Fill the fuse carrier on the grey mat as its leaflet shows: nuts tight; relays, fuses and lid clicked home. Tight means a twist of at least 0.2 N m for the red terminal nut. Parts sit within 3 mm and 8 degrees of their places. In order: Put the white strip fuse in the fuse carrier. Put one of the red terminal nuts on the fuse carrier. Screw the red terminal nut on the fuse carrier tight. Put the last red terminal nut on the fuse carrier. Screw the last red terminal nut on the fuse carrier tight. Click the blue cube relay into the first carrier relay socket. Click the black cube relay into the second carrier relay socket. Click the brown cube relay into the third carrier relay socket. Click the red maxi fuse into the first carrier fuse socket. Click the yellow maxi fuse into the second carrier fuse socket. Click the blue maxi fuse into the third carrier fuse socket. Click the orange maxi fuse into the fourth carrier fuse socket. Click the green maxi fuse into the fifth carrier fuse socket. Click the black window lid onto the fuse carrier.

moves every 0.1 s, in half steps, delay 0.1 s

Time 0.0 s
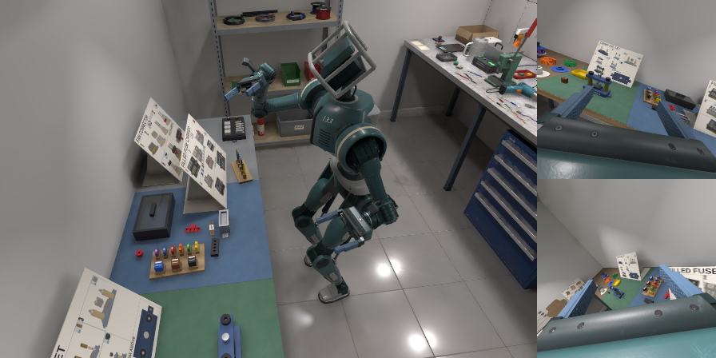C540 R461640536445507416424538553110e479698621 L535699412406507465465494594110e607744484

hold
R500494500 L500494500
R500482500e500482500 L500482500e500482500
R500464500e500464500 L500466500e500464502
R500452500e498452498 L500452500e502454498
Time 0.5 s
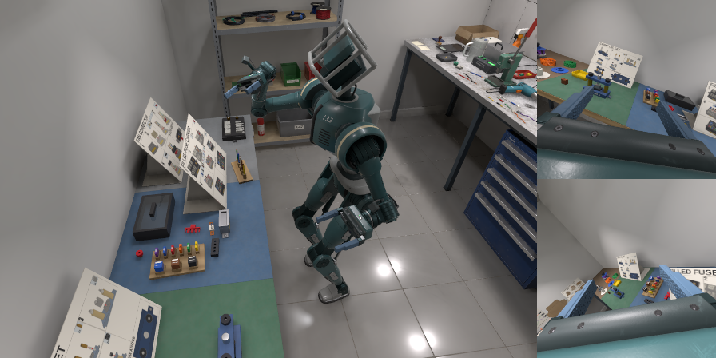C540 R461637536445507417424538553110e478696621 L535696412406507466465494594110e607743483

R500448500e496448496 L500448500e504456492
R500452500e498454498 L500452500e502458494
R500458500e500458500 L500458500e500458500
R500460500e502460502 L500460500e498458502
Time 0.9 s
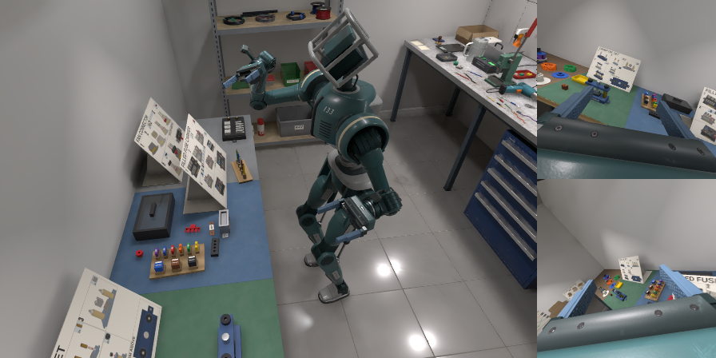C540 R461626536445507417424538553110e478686621 L535686412406507466465494594110e608733482

R500468500e504466504 L500466500e497460510
R500482500e506480504 L500482500e497472512
hold
hold
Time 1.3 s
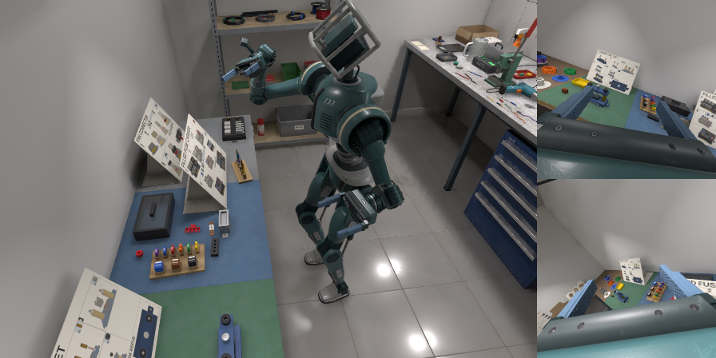C540 R461621536445507416424538553110e479679621 L535680412406507465465494594110e607725484

hold
hold
hold
B505501508
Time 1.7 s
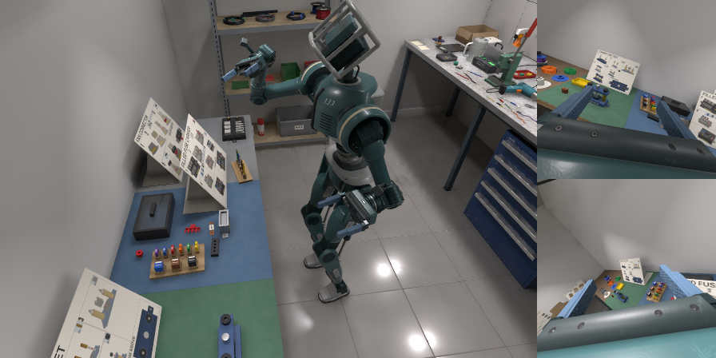C540 R461621536445507417424538553110e479679621 L535680412406507465465494594110e607725484

B515503524
B526506542
B534508555
B538509561
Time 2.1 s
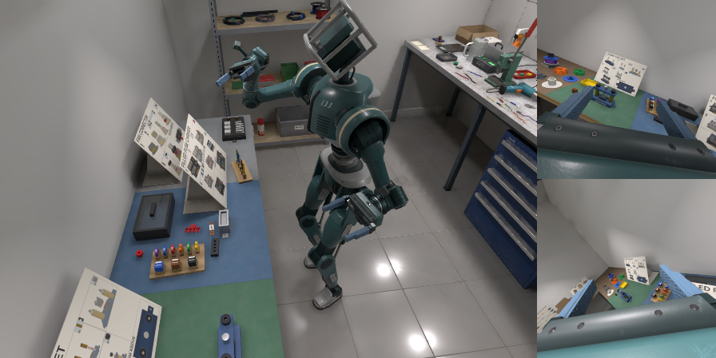C540 R456621524453507412420538546110e469679612 L540680406410507458457494590110e606725483

B536508558
B528507546
B517504528
hold
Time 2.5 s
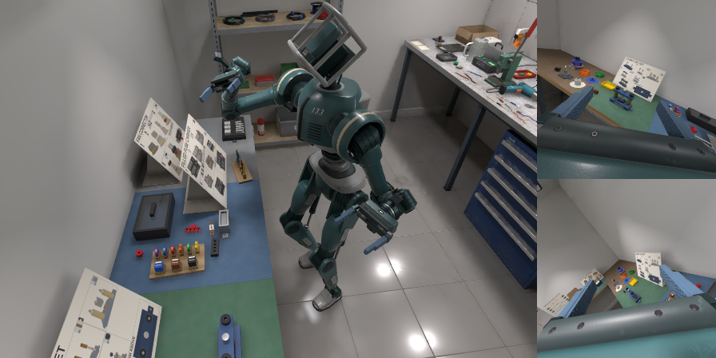C540 R448621498467508406414538534110e446679587 L549680395417508444444494583110e603725482

hold
hold
hold
hold
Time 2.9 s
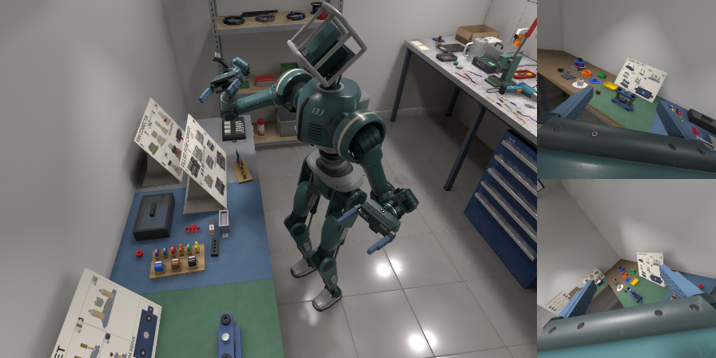C540 R449621498467507406414538533110e445679584 L550680395418507444443494582110e603725482

hold
hold
R500508500512500502500
R496518497526500503460
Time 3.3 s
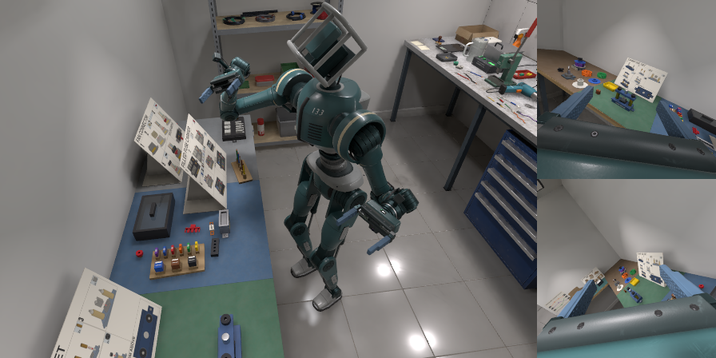C540 R448621498467508406414538533110e445679584 L550680395418507444443494582110e603725482

R495534493542500502460
R491550492553500500460
R489562492561500500460
R485572491565498498460
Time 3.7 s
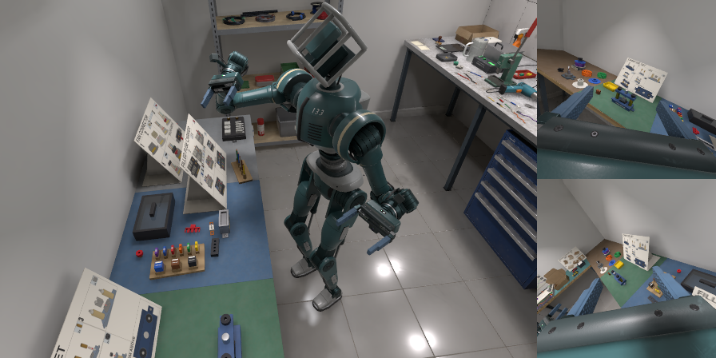C540 R447629496467537413413524543083e442670584 L550680395418507444443494582110e603725482

R486578487567498499460e493442474
R486586487567496499460e494430487
R481598484565492502465e500438492
R475612481560488504500e501458486
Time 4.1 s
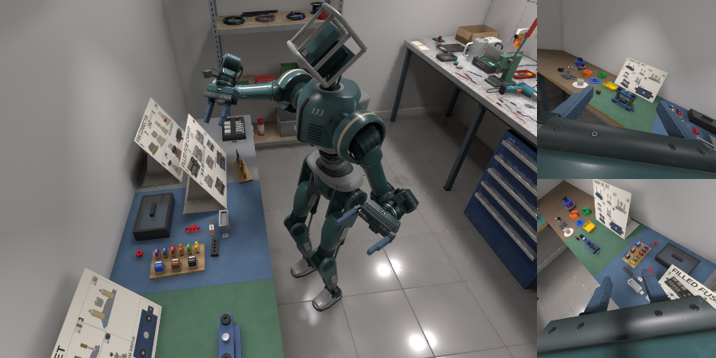C540 R444647494469574440412502548047e440657579 L550680395418507444443494582110e603726482

R472622474548482505500e501498474
R471624470535478507500e501526476
R472624466525474509500
R472620466517472509500
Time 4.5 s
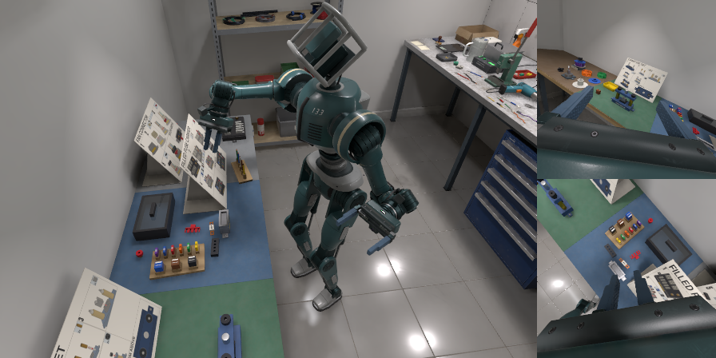C540 R438672488472589464407484532026e440654575 L550680395418507444443494582110e603725482

R474620464513472507500
R474622464514470503500
R476624465517468495500
R478624465519468487500
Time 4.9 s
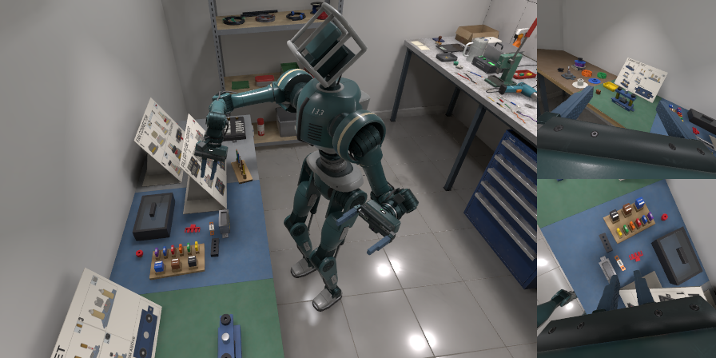C540 R432698481477592468403479509026e441664572 L550680395418507444443494582110e603726482

R482622468520468479500
R485620473519470475500
R490616480514478478500
R492606486509486485500
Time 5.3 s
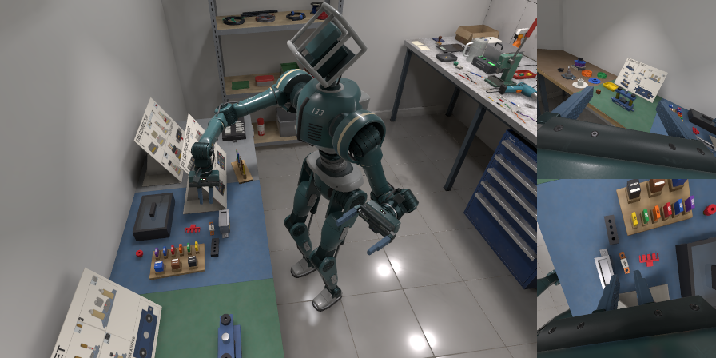C540 R429724475497598480401494485026e445673561 L550680395418507444443494582110e603726482

R495580493505492493500
R498554498
R500528500
R500510500
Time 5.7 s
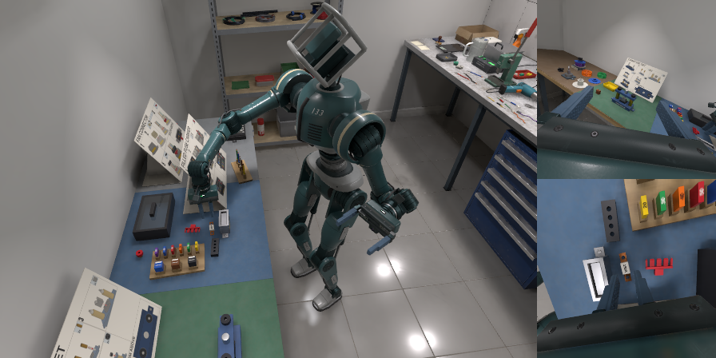C540 R428740473503599483402500480026e449679554 L550680395418507444443494582110e603726482

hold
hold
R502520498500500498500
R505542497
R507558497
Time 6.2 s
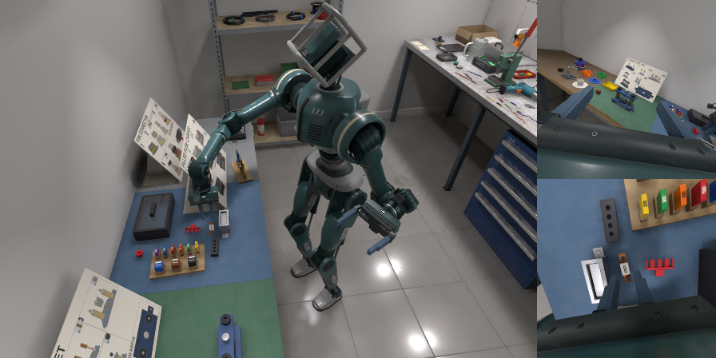C540 R428742473503598483402500480026e450680553 L550680395418507444443494582110e603726482

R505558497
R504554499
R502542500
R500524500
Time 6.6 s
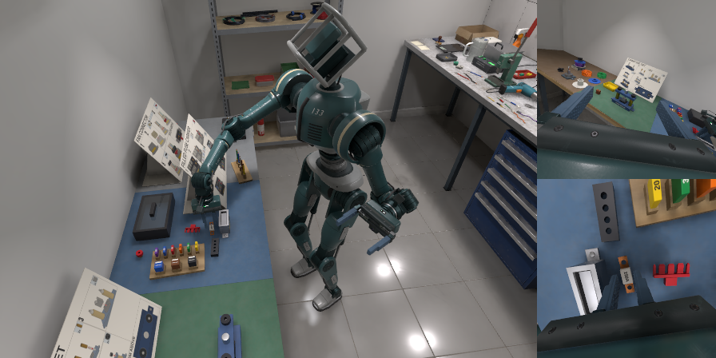C540 R429754473504599483402501480026e453685551 L550680395418507444443494582110e603726482

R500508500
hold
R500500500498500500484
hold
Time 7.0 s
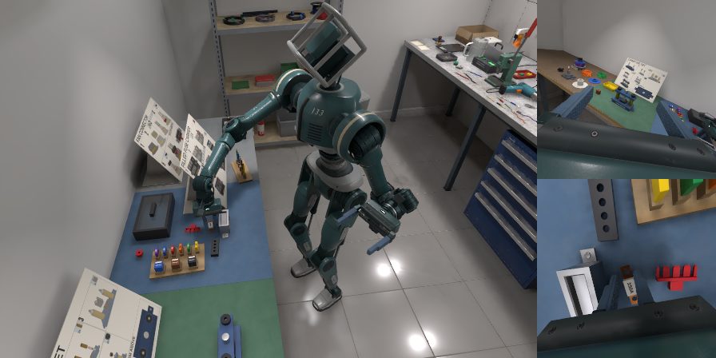C540 R429757473504598483402501480026e454686550 L550680395418507444443494582110e603726482

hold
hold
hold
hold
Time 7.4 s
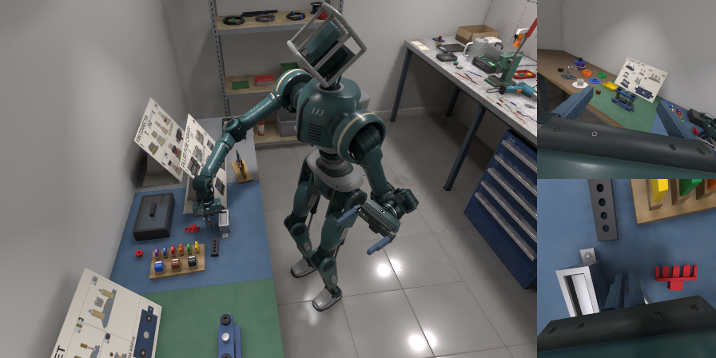C540 R429757473504598482402501480009e453687551 L550680395418507444443494582110e603726482

R500478500
R500456502502500500522
R494440509507492507500
R488440518515482515500
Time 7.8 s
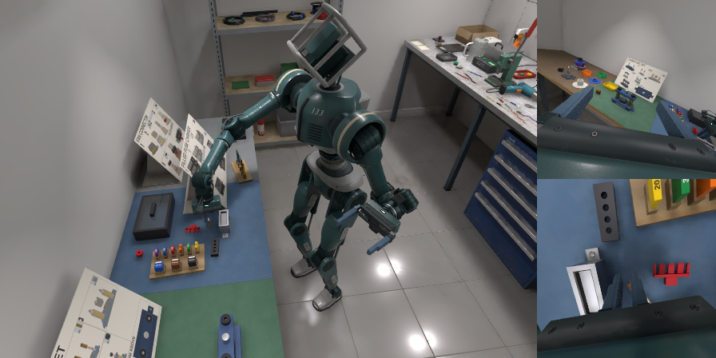C540 R429751473504599483402500479019e452685552 L550680395418507444443494582110e603726482

R480454531526468521500
R474472540539460522500
R476486542544460517500
R479494537543466510500
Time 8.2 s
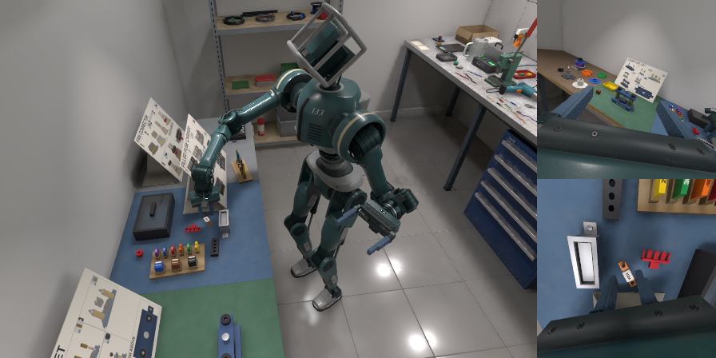C540 R425742480491599504411494456031e450677550 L550680395418507444443494582110e603726482

R487512526531478506500
R493528515518488503500
R497526507
hold
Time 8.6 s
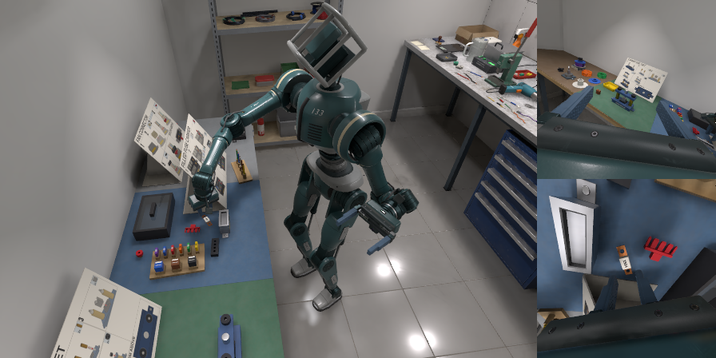C540 R422746485485596522418500443031e453675543 L550680395418507444443494582110e603726482

hold
R502500498
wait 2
R500514500
R500528500
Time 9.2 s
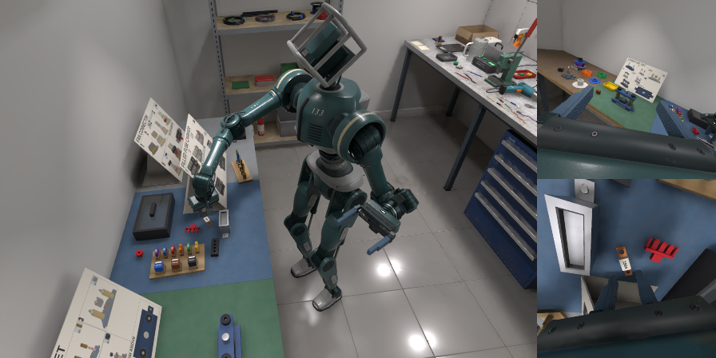C540 R422746485485597521418500443031e453676542 L550680395418507444443494582110e603726482

R500538502500498500500
R498536502
R498534500500498500500
R500530500
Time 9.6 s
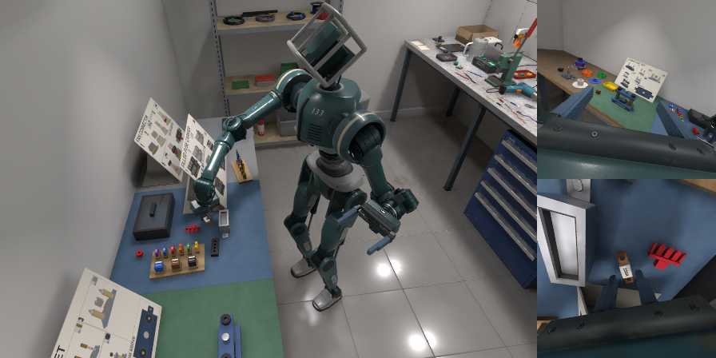C540 R422753485485597521419500442031e455679541 L550680395418507444443494582110e603726482

hold
R500506500
hold
R500500500500500500478
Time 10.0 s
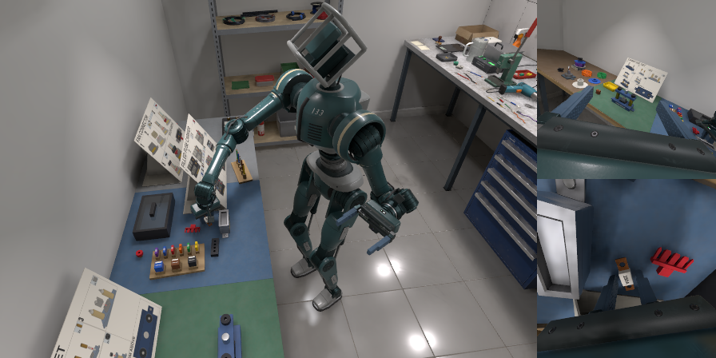C540 R422757485485597521419500441031e457681540 L550680395418507444443494582110e603726482

hold
hold
hold
hold
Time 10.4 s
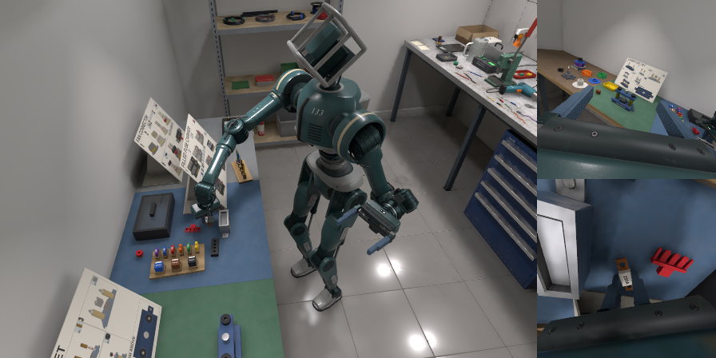C540 R422757485485597521419500441018e457681540 L550680395418507444443494582110e603726482

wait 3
R501480496
R502458492
R502444490
R503440493
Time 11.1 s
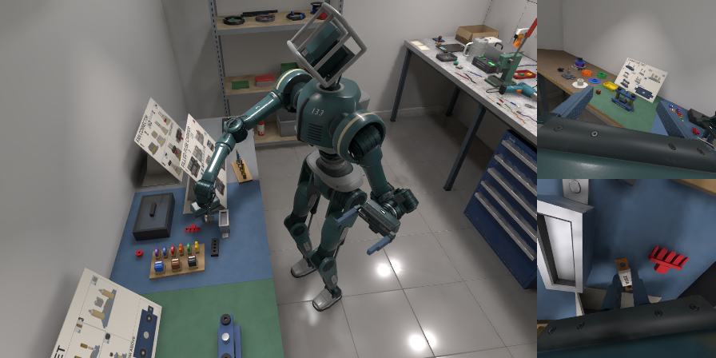C540 R422753484485597521419500441018e456679540 L550680395418507444443494582110e603726482

R507428493496502499500
R513414494490506498500
R528398493476514497500e462468560
R545392490464520497500
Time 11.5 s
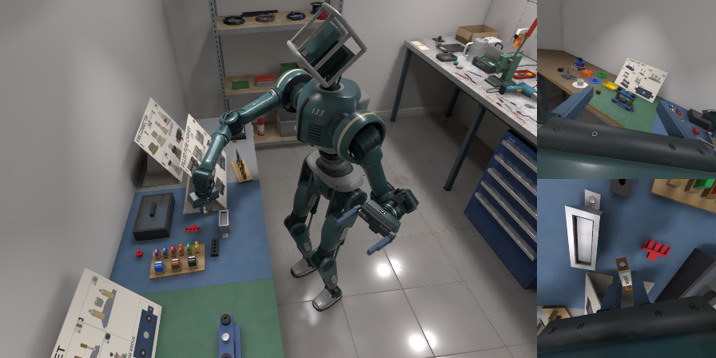C540 R424737483485597518418498443018e451672544 L550680395418507444443494582110e603726482

R558402487452528495500
R566420486445534491500
R570438495443536487500
R568448509444538483500
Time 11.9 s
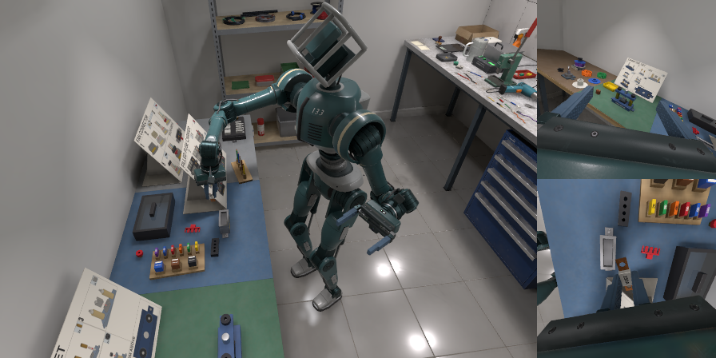C540 R435717480489599488409485463018e444669562 L550680395418507444443494582110e603725482

R557460544453542481500
R541470581464546477500
R522484610478542479500
R506496625489538482500
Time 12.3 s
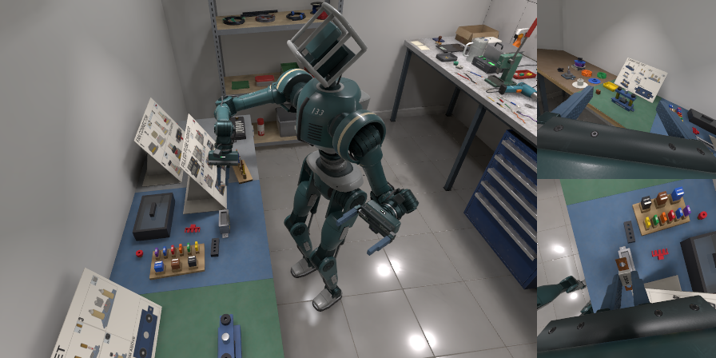C540 R447707489492590458401489497018e443674585 L550680395418507444444494582110e603725482

R495504633501534484500
R486510636507532487500
R480512635512530490500
R478516636514530490500
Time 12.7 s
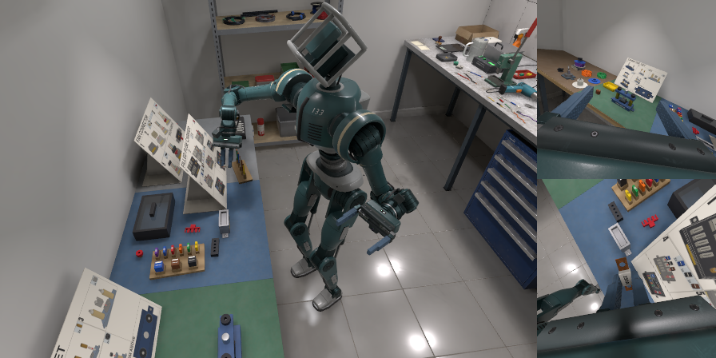C540 R447707516490590457403500523018e450673613 L550680395418507444444494582110e603725482

R476516636516528493500
R474516636515526495500
R474516636517526497500
R474516636517526497500
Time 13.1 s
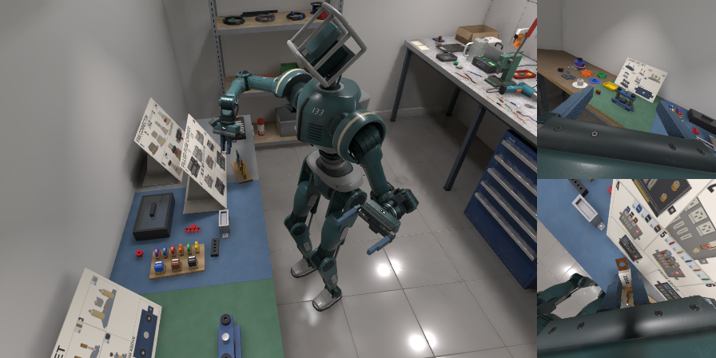C540 R442710545487594469409502542018e464665635 L550680395418507444443494582110e603725482

R474516636517526497500
R472518635517526497500
R474518636517526497500
R476516634515526499500
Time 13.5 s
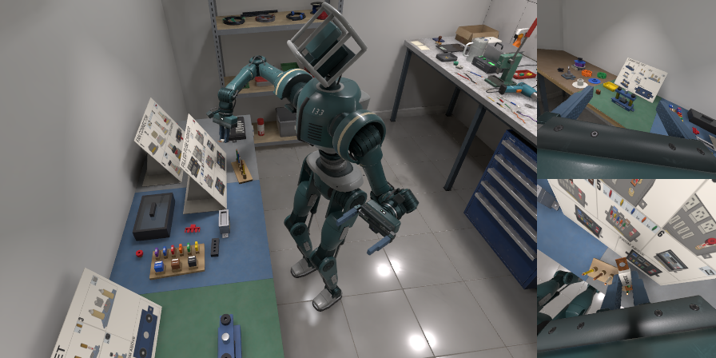C540 R436713573485597483419498559018e480652648 L550680395418507444443494582110e603725482

R478516634515528499500e561460522
R480518635515528499500
R480518635513526496500
R482518635509526494500
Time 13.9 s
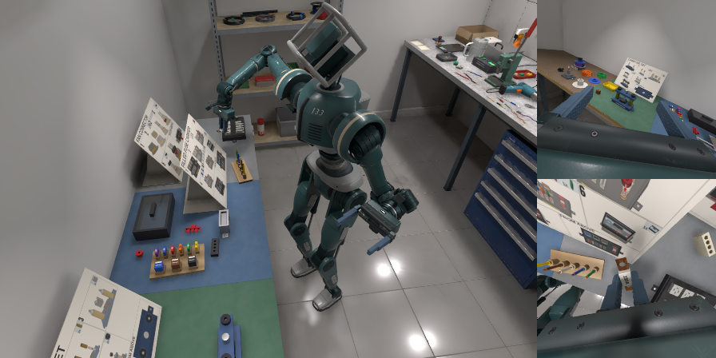C540 R432717601484599496432492573018e494643653 L550680395418507444443494582110e603725482

R486518634507528493500
R491518633507528493500
R495518631506528491500e510498502
R499520632505528487500
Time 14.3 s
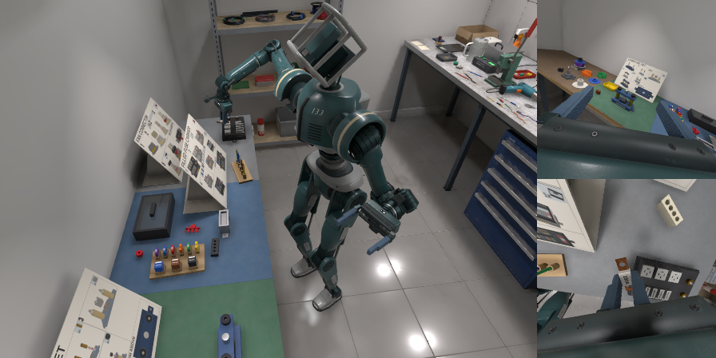C540 R429721630489599505448490585018e499638654 L550680395418507444443494582110e603725482

R503524631501528482500
R510526628500530478500
R514530627499530475500
R517534623499530473500
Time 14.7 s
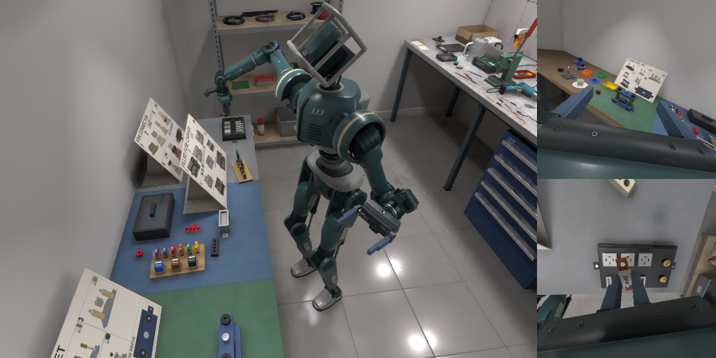C540 R430726658504600507466495594018e496640653 L550680395418507444443494582110e603726482

R516542609500526478500
R513548590500522480500
R508548563501516486500
R505546536502508492500
